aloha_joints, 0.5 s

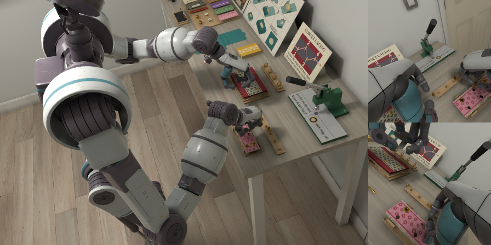R joints 17 18 -34 120 5 -77 27, 530 -6 56, 5 6 -100, 97 25 6, 1, tips 24 40 133, 27 68 136, 9 54 85. L joints 26 43 -28 125 40 -77 36, 544 152 148, -10 -19 -98, -97 23 5, 10, tips 24 -36 134, 26 -80 135, 9 -54 93. Torso joints 557. Base. Camera 189 -1028 1293, 6 69 -72, 95 -26 -17
[0.451, 0.747, -0.487, 2.182, 0.694, -1.337, 0.627, 0.09, 0.024, -0.036, 0.134, 0.026, -0.080, 0.135, 0.009, -0.054, 0.093, 0.290, 0.318, -0.597, 2.102, 0.080, -1.347, 0.474, 0.01, 0.024, 0.040, 0.133, 0.027, 0.068, 0.136, 0.009, 0.054, 0.085, 0.557, 0.000, 0.000, 0.000]

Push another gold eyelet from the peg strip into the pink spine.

[0.466, 0.799, -0.550, 2.235, 0.577, -1.338, 0.520, 0.09, 0.025, -0.037, 0.133, 0.026, -0.080, 0.135, 0.009, -0.054, 0.092, 0.301, 0.298, -0.630, 2.057, 0.025, -1.375, 0.471, 0.00, 0.025, 0.045, 0.131, 0.028, 0.064, 0.134, 0.009, 0.054, 0.085, 0.557, 0.000, 0.000, 0.000]
